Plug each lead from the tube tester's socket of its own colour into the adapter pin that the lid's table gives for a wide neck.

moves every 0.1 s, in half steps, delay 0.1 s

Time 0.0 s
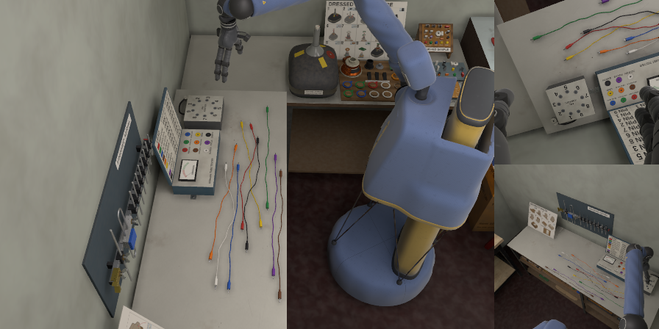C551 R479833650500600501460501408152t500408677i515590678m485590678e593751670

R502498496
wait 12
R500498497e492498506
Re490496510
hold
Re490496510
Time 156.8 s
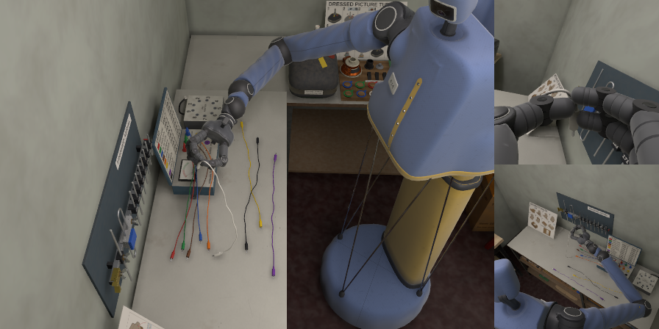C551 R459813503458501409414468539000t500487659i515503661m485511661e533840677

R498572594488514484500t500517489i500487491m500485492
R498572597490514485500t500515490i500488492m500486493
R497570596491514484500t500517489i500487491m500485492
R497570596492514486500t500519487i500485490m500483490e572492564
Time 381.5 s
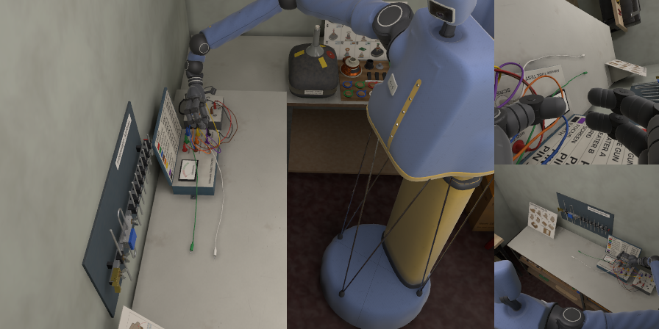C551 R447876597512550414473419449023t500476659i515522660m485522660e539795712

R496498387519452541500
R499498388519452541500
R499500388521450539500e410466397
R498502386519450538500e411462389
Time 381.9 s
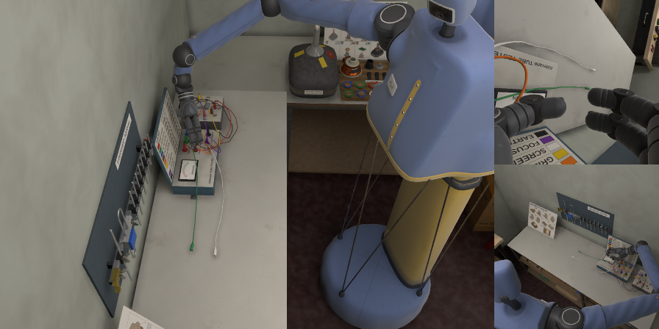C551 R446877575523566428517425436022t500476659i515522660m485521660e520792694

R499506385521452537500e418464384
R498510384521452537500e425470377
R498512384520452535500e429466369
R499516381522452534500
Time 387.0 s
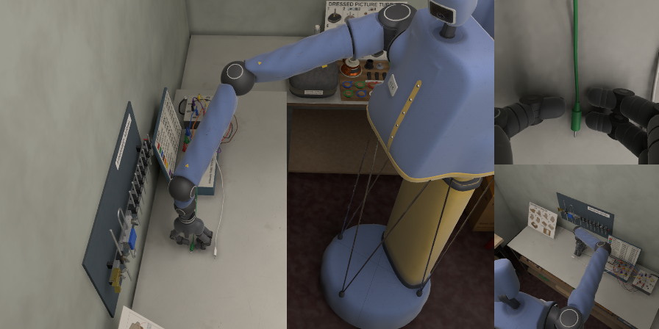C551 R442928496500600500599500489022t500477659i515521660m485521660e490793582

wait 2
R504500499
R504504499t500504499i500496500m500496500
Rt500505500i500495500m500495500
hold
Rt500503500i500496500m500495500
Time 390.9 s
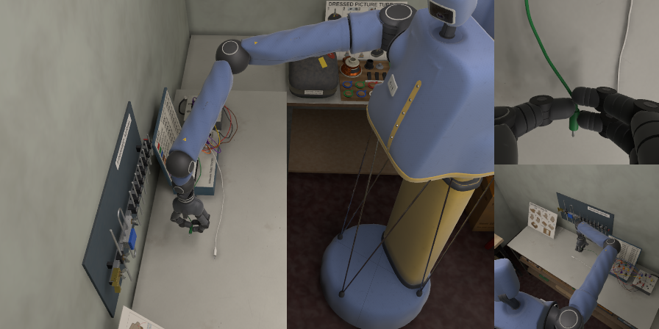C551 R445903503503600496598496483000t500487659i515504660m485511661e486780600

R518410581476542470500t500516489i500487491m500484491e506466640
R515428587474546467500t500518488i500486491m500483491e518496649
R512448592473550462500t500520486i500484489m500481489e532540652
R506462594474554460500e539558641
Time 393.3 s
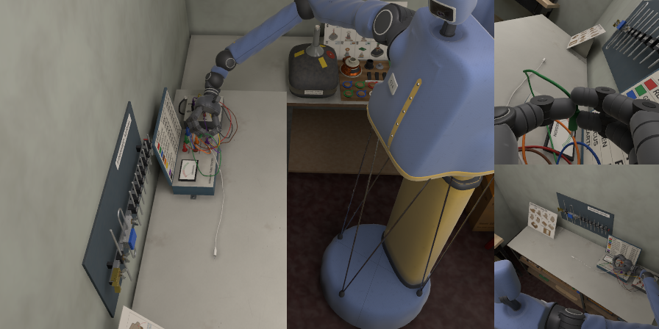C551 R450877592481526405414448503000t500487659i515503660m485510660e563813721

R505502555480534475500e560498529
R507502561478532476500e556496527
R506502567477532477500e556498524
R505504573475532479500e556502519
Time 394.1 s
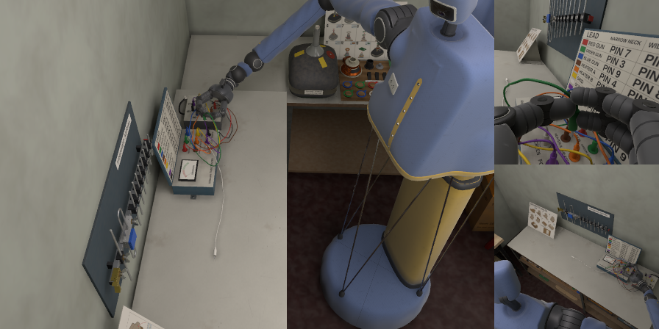C551 R450878623446509417416491554000t500487659i515503660m485510660e587810733

R499506630485508493500e529496509
R501508632e520492508
R499510630e512496504
R498516629e509510499
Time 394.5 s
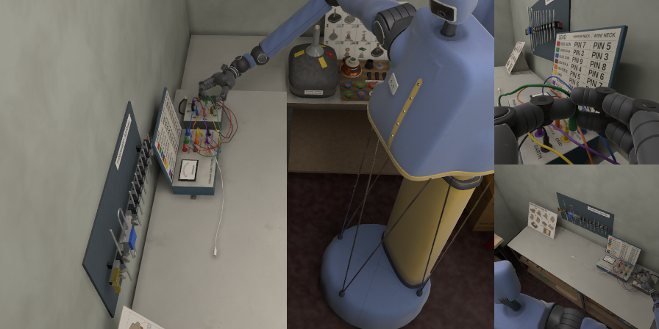C551 R450880651440504420420503560000t500487659i515502660m485510660e593806736

R496532616e505536489
R493548598e504562478
R494560563e498574470
R494564533e490570468
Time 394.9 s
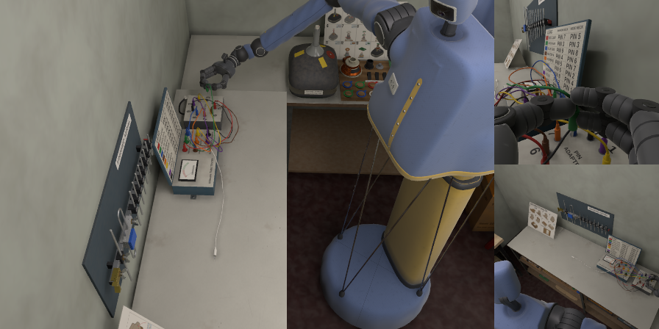C551 R449887676441503420420503560000t500487659i515502660m485510660e595810735

R495552513e485556472
R496532505t500518488i500487491m500484491e488540479
R501514502t500515491i500489493m500486493e491524487
R503504500500502500500t500511493i500492495m500489495e494514492
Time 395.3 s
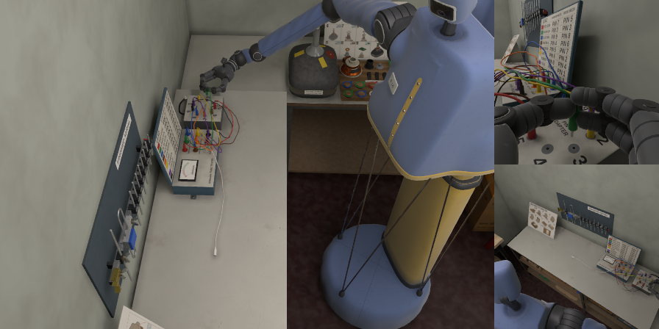C551 R447898681440503420420503560000t500487659i515502660m485510660e593820730

Rt500510494i500493496m500490495
hold
hold
hold
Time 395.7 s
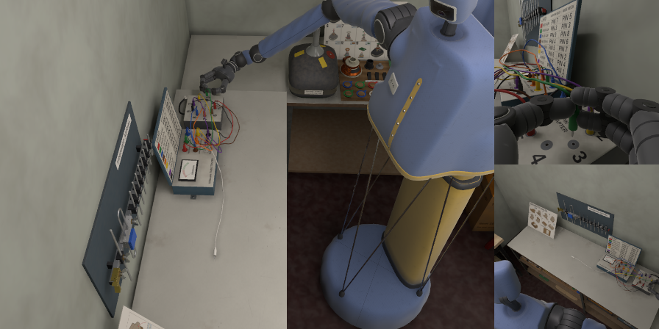C551 R447899681440503420420503560000t500487659i515503660m485511661e593821729

R503494498
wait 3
R503498498501500502500
R504502499505500504500
R506504501506500505500
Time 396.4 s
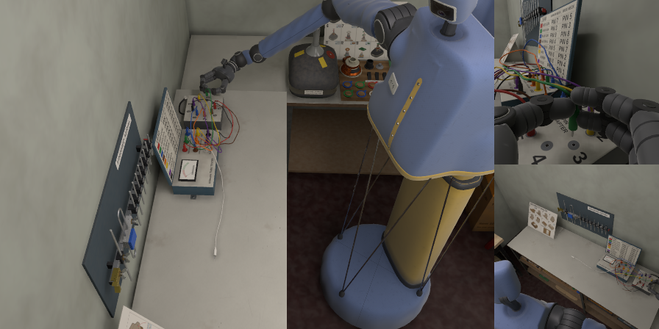C551 R447899681440503420420502560000t500487659i515503660m485511661e593820730

R506506501508500504500
R506508501508500504500
R502504499
R498504494
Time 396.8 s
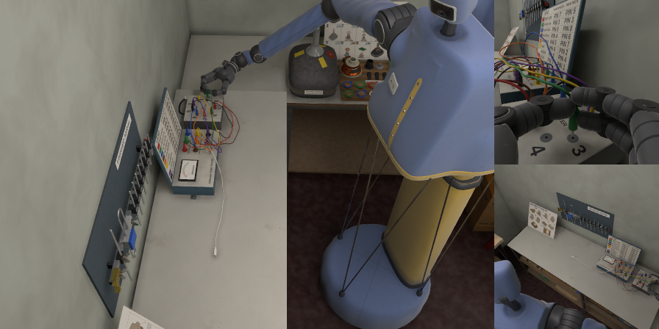C551 R448901681440505420420497560000t500487659i515503660m485511661e592820730

R496504491
R498504494
R503504498
R504504499
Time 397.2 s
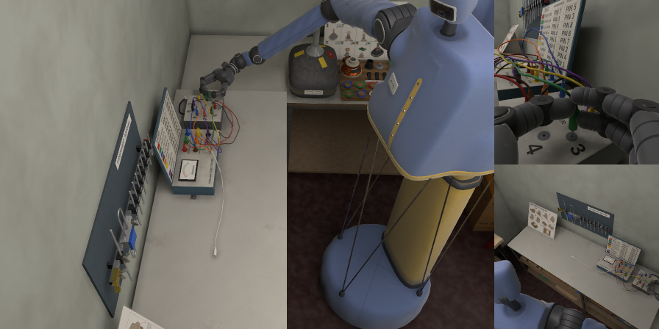C551 R447903680440505420420496560000t500487659i515503660m485511661e591821729

R504504499
R504504499t500508495i500495497m500492496
R503506500t500506497i500497498m500494497
R503508500t500504498i500498499m500495498
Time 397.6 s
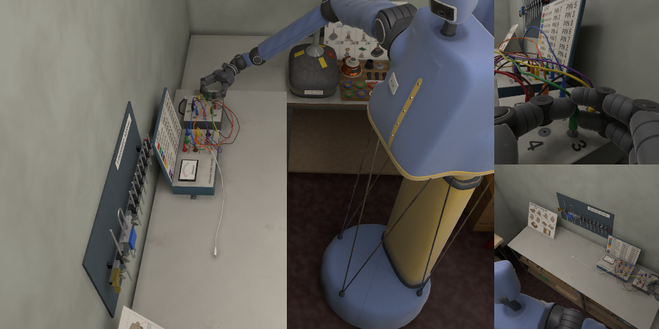C551 R447904680440505420420496560000t500487659i515503660m485511661e591822728

R502508499
R503508498i500497498
R503512498t500505497m500494497
R503514500t500506497
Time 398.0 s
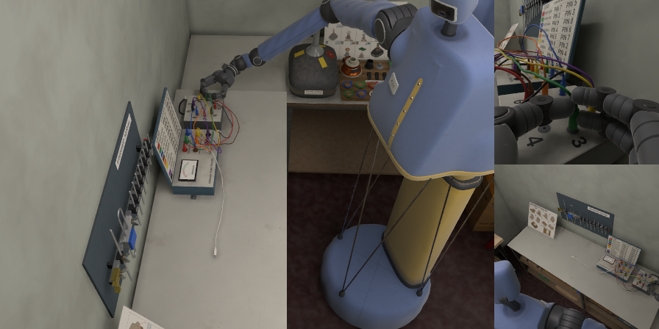C551 R447906680440505420420496560000t500486660i515503661m485511662e591823728

R503516500t500506496i500496497
Rt500507496m500493496
R504512499
hold
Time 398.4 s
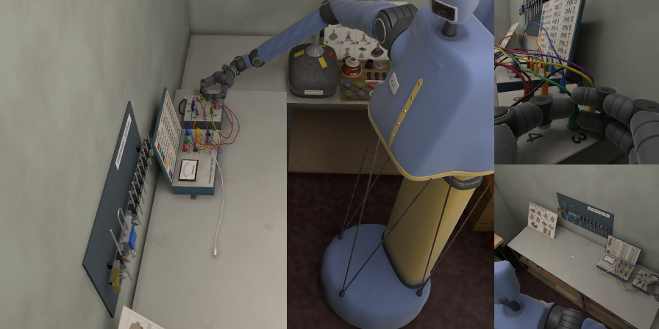C551 R447907680440505420420496560000t500486659i515503660m485511661e590825727

Rt500508496i500494497m500492496
Rt500508495
R504506499t500505496i500498497m500495496
R503502498t500498498i500509499m500503498
R503500498t500492499i500517500m500509499
R506500501t500491501i500518501m500510500
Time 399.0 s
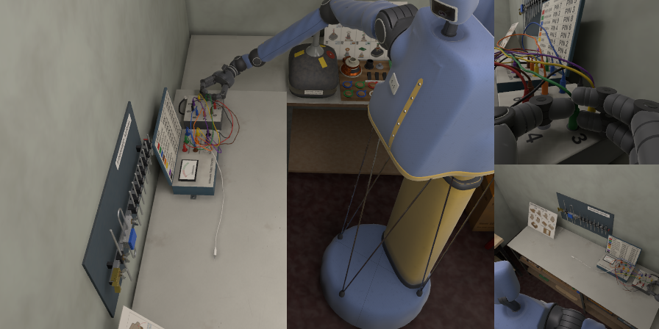C551 R447907680440505420420496560000t500486658i515505659m485512660e590824727

R513488511t500491501m500509500
R524474520t500496500i500505500m500504500
R536448509501498502500t500499500
R544426489502496503500
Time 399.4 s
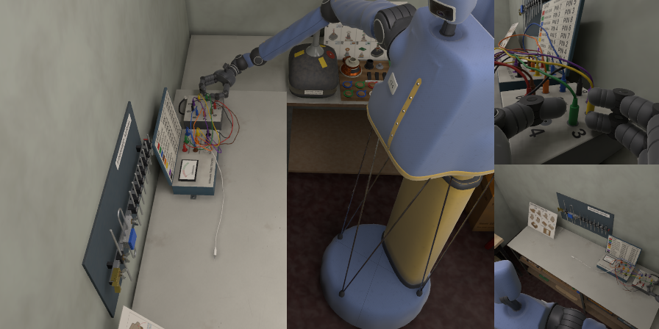C551 R449906683440505420420496560023t500476659i515522660m485522660e593822729

R541414451505494507500e515424536
R534418410507492507500
R524430382509488509500
R519444371511484512500
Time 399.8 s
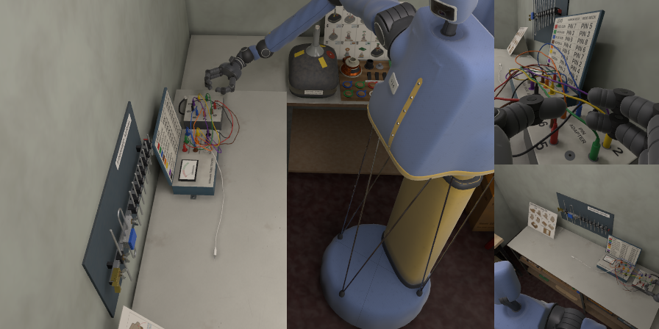C551 R457890673442507419419491557022t500477659i515522660m485522660e596804737

R516456366512480514500
R514462365516476516500
R511470377517474517500
R508478391514474517500
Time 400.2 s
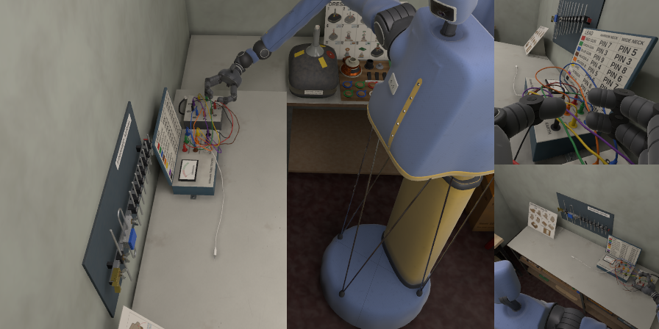C551 R460880645452510413413479545022t500477659i515522660m485522660e591797738

R507484399514474517500
R506486405516472518500
R504486412516472518500
R503488414514474520500
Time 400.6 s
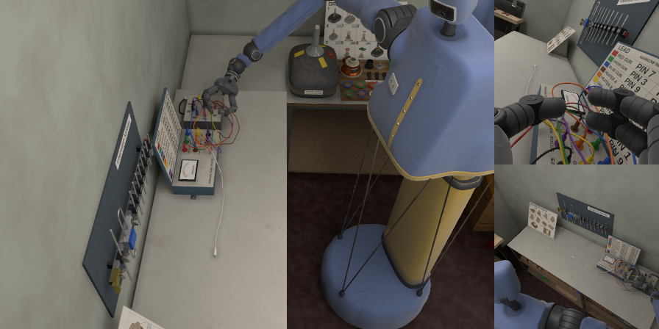C551 R462877623468514406411463525022t500477659i515522660m485522660e584800735

R504490419514474520500
R503492424515472521500
R503494424515472521500
R502494427515472521500e442532460
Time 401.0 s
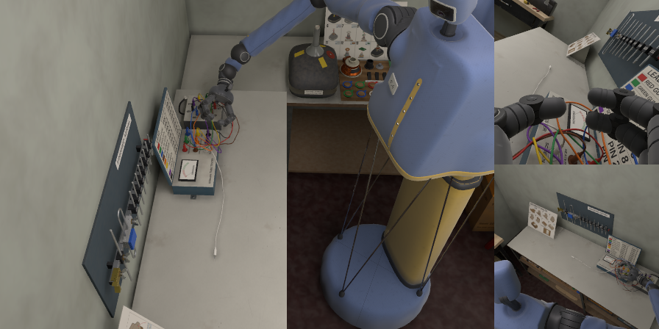C551 R462876606484520403414449504022t500477659i515522660m485522660e574806729

R504494426513472522500e440532457
R502496427515470524500
R502496427514470527500
R501496426514468527500
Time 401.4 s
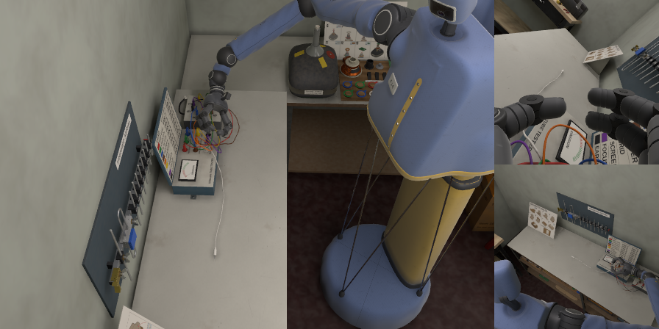C551 R463876590500528404426435482022t500477659i515522660m485522660e561811721

R503498424514468527500
R502498423515468528500
R504500419516464533500
R504500412517460534500
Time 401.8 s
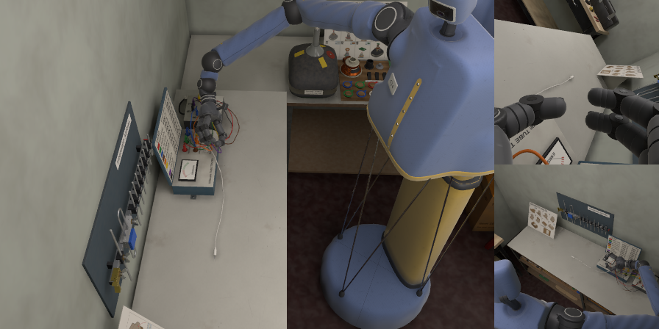C551 R463876575515538409447425460022t500477659i515522660m485522660e545812710

R503502407518458536500
R504502402519456541500
R505504396518452543500e396466395
R504506394521450544500
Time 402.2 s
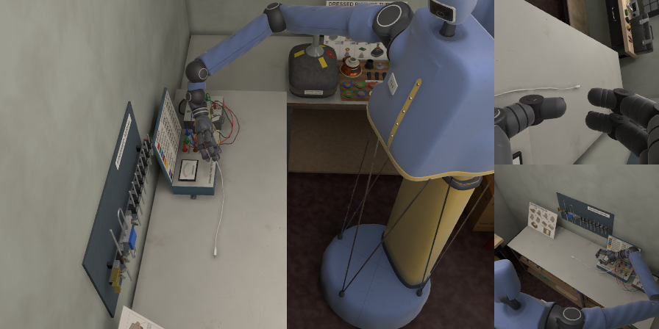C551 R464878556528554421484421440022t500477659i515522660m485522660e525810692

R502510393521450544500
R505512393521450544500
R506514395523450543500
R507516392523450543500
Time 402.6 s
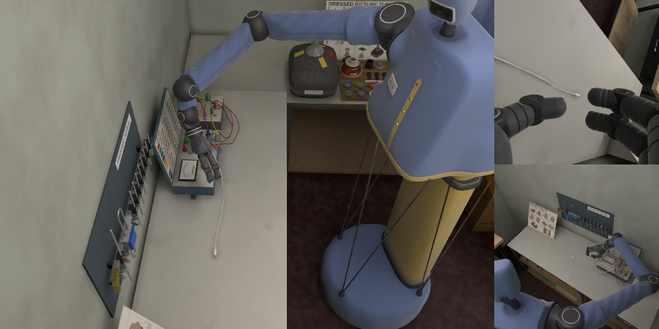C551 R464881534534574442532433433022t500477659i515522660m485522660e505802667

R508522391525450541500e434452348
R508526391525450539500e444448341
R507530392524452537500e452436335
R508536397524456537500e465438336
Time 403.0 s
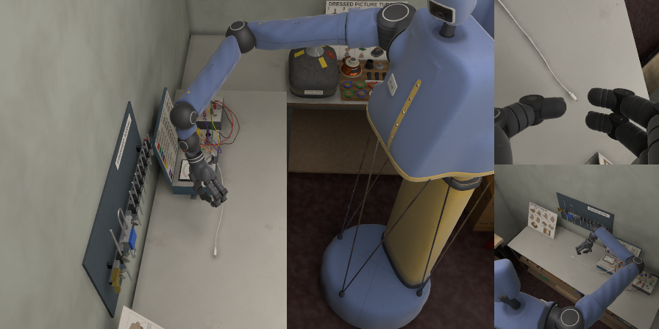C551 R464887512527591467572459445022t500477659i515522660m485522660e491792636

R508542404524460534500e480456337
R510552410525462531500
R507556427521466527500
R508558445518474522500
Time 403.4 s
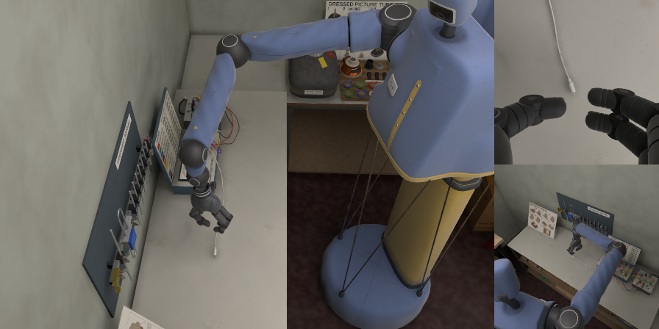C551 R465896492511599490593487467022t500477659i515522660m485522660e486782601

R505550469513484515500
R506538484506492508500
R504522495
hold
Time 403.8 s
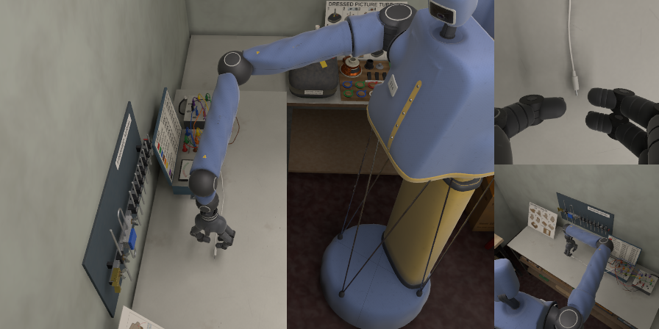C551 R465907485500600500598500480022t500477659i515522660m485522660e488784584

R504502499
hold
hold
hold
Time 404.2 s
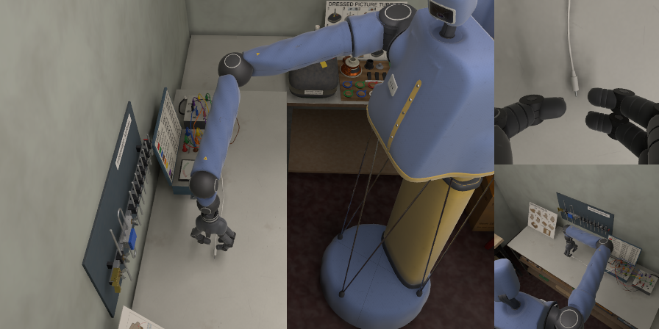C551 R465909485500600500598500480022t500477659i515522660m485522660e488785584

hold
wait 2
R502508506501496502500
R502522513501492502500
R502540520500488500500
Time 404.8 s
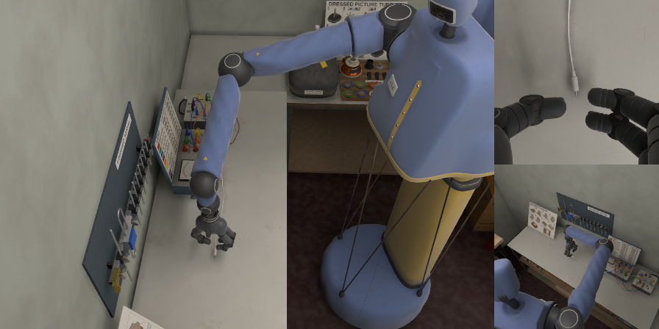C551 R465909485500600500598500481022t500477659i515522660m485522660e488786584

R499552523500484500500
R500554517500482500500
R501548509500484500500
R503536505501490502500
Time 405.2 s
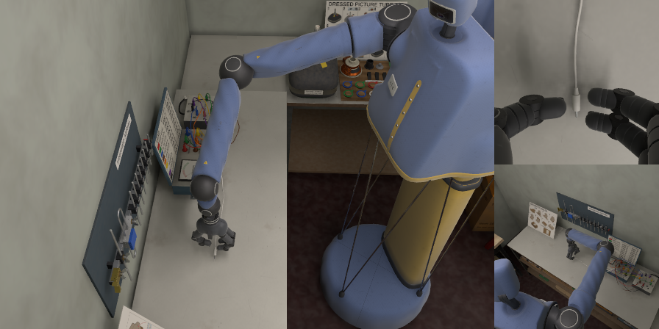C551 R465920489500600500600500492022t500477659i515522660m485522660e489790586

R503522500
R502508499
hold
hold
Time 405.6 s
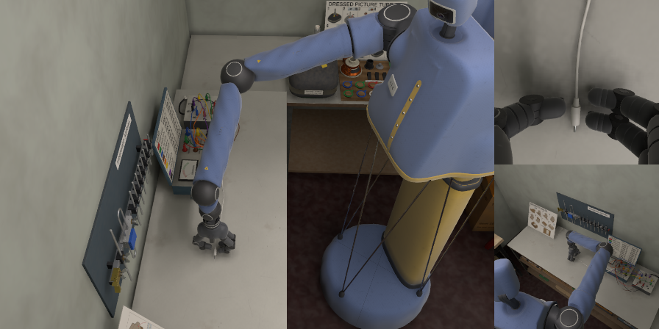C551 R465926490500600501600500496022t500477659i515522660m485522660e490793585

hold
R503498498
R503500498
R503502498
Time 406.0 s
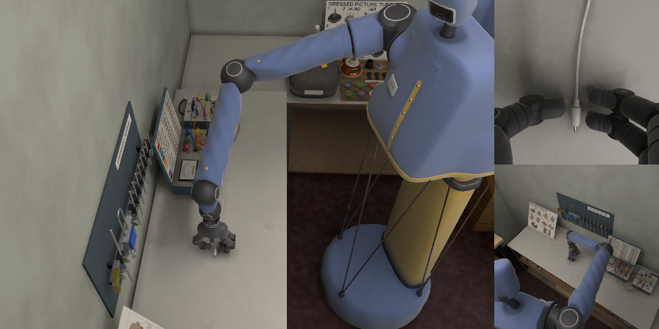C551 R465926490500600501600500496022t500477659i515522660m485522660e490794585

R504504499
R504504499
R502504499
R502504499
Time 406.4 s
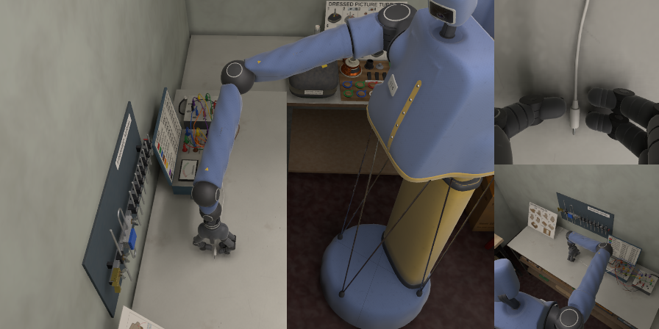C551 R465927490500600501600500496022t500477659i515522660m485522660e490794585

R502504499
R503504500
R503504500
R502498499
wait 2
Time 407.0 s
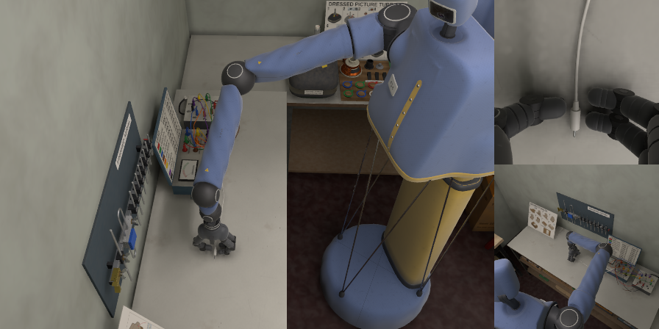C551 R465928490500600501600500496022t500477659i515521660m485522660e490795584

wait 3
R504500499
R504502499t500505500i500496500m500496500
R503504500i500495500m500495500
Rt500505500
Rt500503501i500496501m500496501
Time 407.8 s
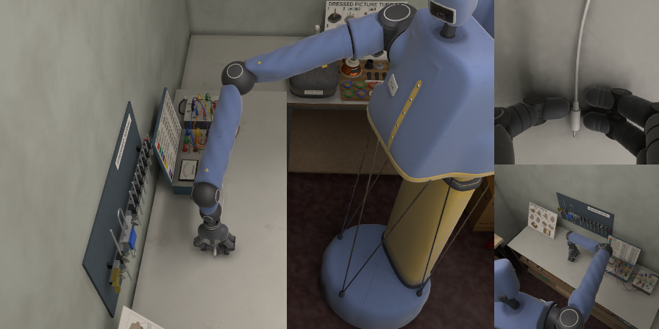C551 R465928490500600501600501496014t500481658i515518659m485518659e490795584

Rt500502501i500496501m500496501
Rt500502501i500496501m500496501
Rt500503500i500495500m500495500
Rt500504500i500495500m500495500
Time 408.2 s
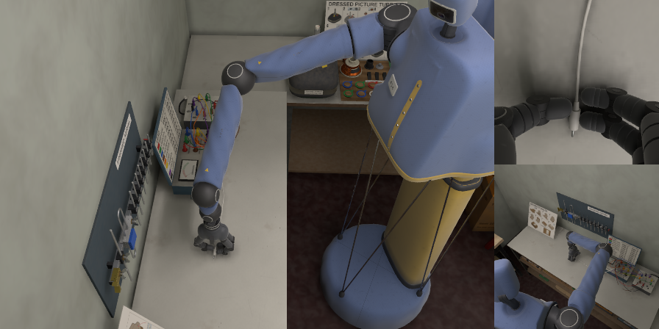C551 R465928490500600501600500496007t500484658i515513660m485514660e490795584

Rt500499500i500495500m500501500
Ri500495500m500501500
Ri500495500
Ri500495501
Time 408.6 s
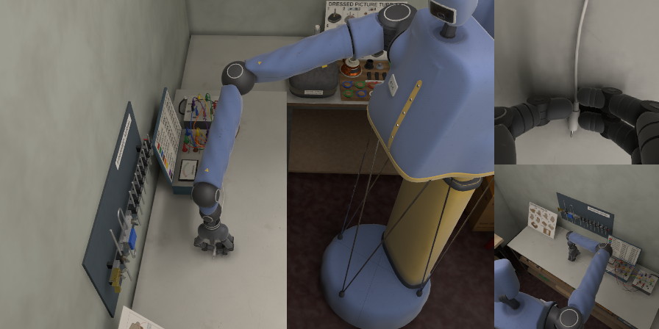C551 R465928490500600501600500496004t500484658i515509660m485513659e490795584

Ri500496501
Ri500499501
Rt500506498i500497498m500496499
Rt500511494i500493495m500492496
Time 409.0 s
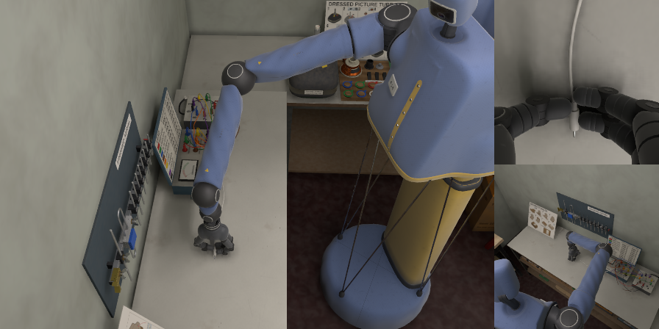C551 R465928490500600501600500496003t500483658i515505660m485513659e490795584

Rt500515491i500490493m500488494
Rt500513492i500490494
R502500499t500512493
R502494499
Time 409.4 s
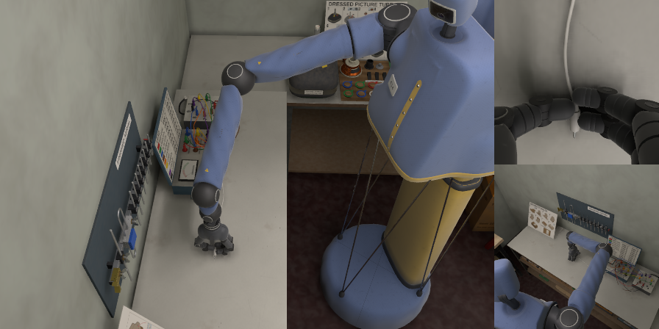C551 R465928490500600500600500496000t500487657i515504658m485512658e490795584

R502488499500500500500
R503480500t500512494i500492495m500489495
R504474499t500508496i500494497m500492497
R503472498t500505498i500496498m500494498
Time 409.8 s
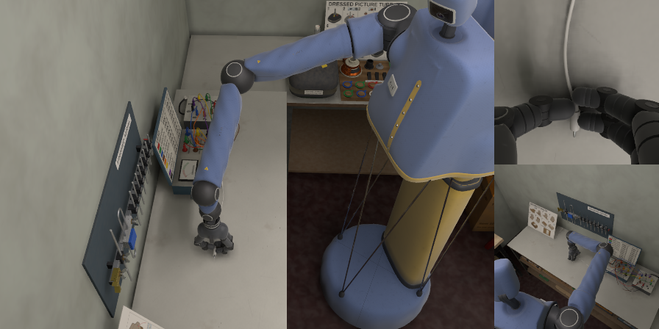C551 R465926490500600500600500496000t500487657i515504659m485512659e490794585

R503472498i500496498
R502480499t500506497
hold
hold
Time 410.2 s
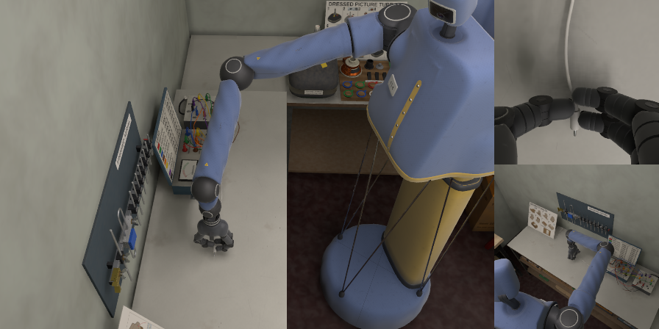C551 R465922490500600500600500496000t500486658i515504659m485513660e489792586

R503478500t500507496i500495497m500492496
R502458506498504497500t500508496i500494497m500491496
R499438516490516490500t500509496
R500428527481530479500t500510495i500493496m500490495
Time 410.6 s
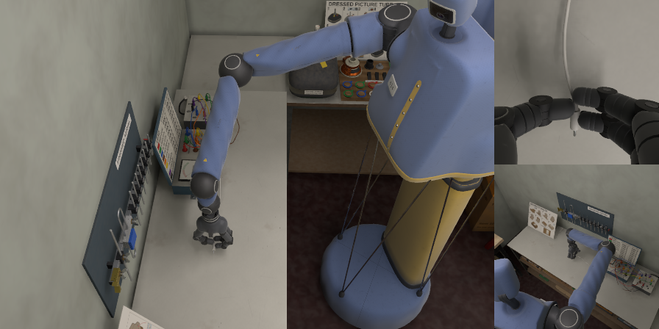C551 R465916491501600499600498494000t500486658i515504659m485512660e489789588

R497418537473544472500i500492496
R495416545471552466500t500512493i500490494m500488494
R495420545471554462500t500514492i500489493m500487493e512520634
R497424544471554459500t500516490i500488492m500485492
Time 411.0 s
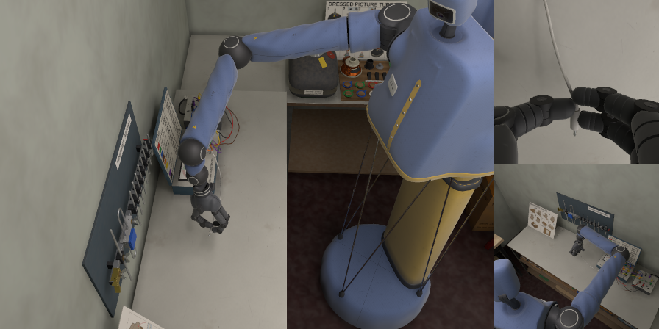C551 R464899498517596477590475464000t500487658i515504660m485512660e488789613

R498428546473556458500t500518489i500486491m500483491
R498434548475558459500t500519487i500484490m500482490
R499440554477558457500t500519487
R500448559476556456500m500481490
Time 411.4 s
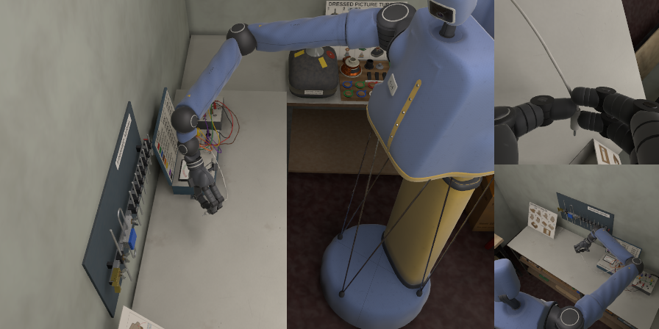C551 R464885508528583451558445440000t500488658i515503660m485512660e493796640

R499456564478556455500
R499464567479556453500
R499470572480556455500t500520486e581552617
R500478573480556455500e589552616
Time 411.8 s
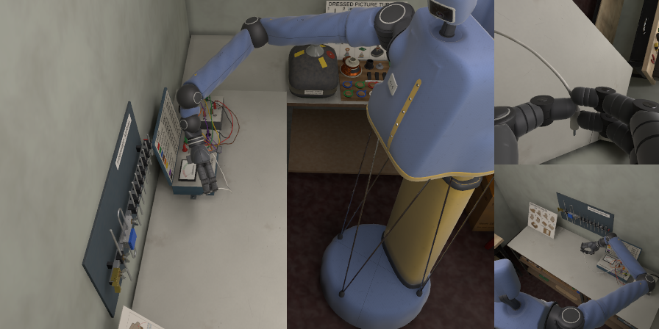C551 R463876521526565429510424435000t500488658i515503660m485512661e506807666

R500484573479556456500e596552608
R500492573479554456500e598540604
R502496572480552458500e595528597
R503498569481550459500e596526587
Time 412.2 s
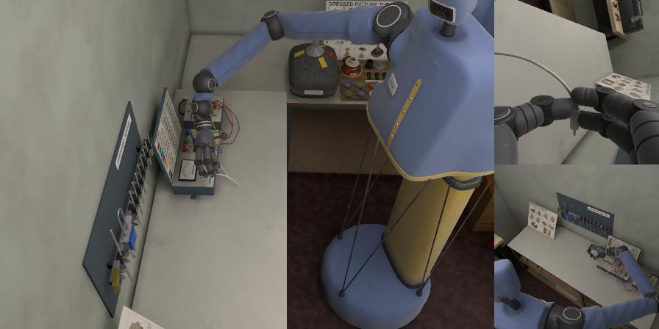C551 R462872536512548413462421451000t500488658i515503660m485512661e525816689

R503498569479550461500e598524580
R503498569479548463500
R502500572479548463500
R502498572480548465500
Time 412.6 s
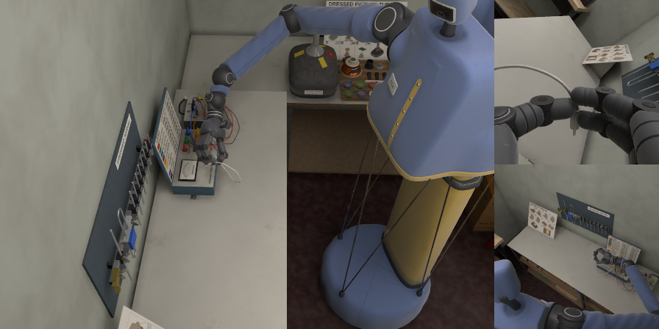C551 R462872551492535407429432481000t500488658i515503660m485512661e545819706

R503498574478548466500
R503496574476546470500
R503498577476546470500
R502498582476546473500e574474548
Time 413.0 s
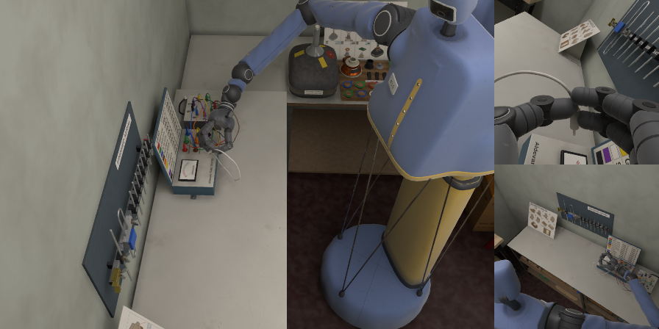C551 R461871567468526409414452516000t500488659i515503660m485512661e563819719

R501498588475546476500
R500498593474546477500
R501500602471544479500
R501500612471540484500
